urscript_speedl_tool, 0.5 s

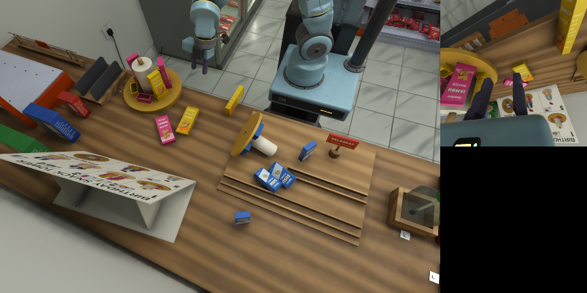R -102 629 647, -15 96 -22, 83 0 -56, 36. Base. Camera 1604, -6 87 48, 100 7 0

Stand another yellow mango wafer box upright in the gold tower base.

speedl(in_tool([0.062, 0.190, 0.059, -0.04, 0.30, -0.16]), a=5)
rq_move(126)
set_base([0.000, 0.000, 0.000])
